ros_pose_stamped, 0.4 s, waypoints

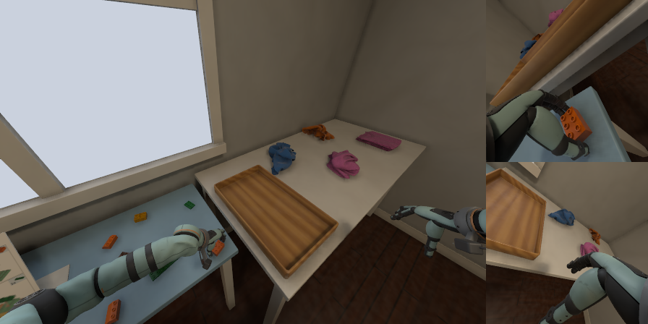R 379 -440 257, 0 0 -100, 100 0 0, 81, tips 13 -10 103, 18 89 104, 3 90 105. L 475 94 17, -1 0 -100, -83 56 1, 57, tips 13 -5 105, 18 -74 106, 4 -74 105. Base. Head -1 28. Camera 149 -2 649, 82 -1 -58, -1 -100 0
right_pose: {position: {x: 0.3790, y: -0.4401, z: 0.2567}, orientation: {x: -0.706, y: -0.708, z: -0.001, w: 0.001}}
right_gripper: {position: 0.0806}
right_thumb: {thumb_x: 0.0126, thumb_y: -0.0103, thumb_z: 0.1033}
right_index: {index_x: 0.0178, index_y: 0.0890, index_z: 0.1043}
right_middle: {middle_x: 0.0034, middle_y: 0.0896, middle_z: 0.1053}
left_pose: {position: {x: 0.4748, y: 0.0941, z: 0.0172}, orientation: {x: 0.467, y: -0.884, z: -0.002, w: 0.004}}
left_gripper: {position: 0.0569}
left_thumb: {thumb_x: 0.0129, thumb_y: -0.0047, thumb_z: 0.1048}
left_index: {index_x: 0.0176, index_y: -0.0742, index_z: 0.1057}
left_middle: {middle_x: 0.0037, middle_y: -0.0741, middle_z: 0.1051}
base: {forward: 0.0000, left: 0.0000, turn_left: 0.000}
head: {pan: -0.014, tilt: 0.491}

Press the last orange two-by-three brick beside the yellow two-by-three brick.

right_pose: {position: {x: 0.3787, y: -0.4394, z: 0.2571}, orientation: {x: -0.707, y: -0.707, z: 0.000, w: 0.001}}
left_pose: {position: {x: 0.4749, y: 0.0940, z: 0.0174}, orientation: {x: 0.470, y: -0.882, z: -0.004, w: 0.004}}
left_gripper: {position: 0.0499}
left_thumb: {thumb_x: 0.0129, thumb_y: -0.0083, thumb_z: 0.1048}
left_index: {index_x: 0.0175, index_y: -0.0714, index_z: 0.1057}
left_middle: {middle_x: 0.0037, middle_y: -0.0680, middle_z: 0.1051}
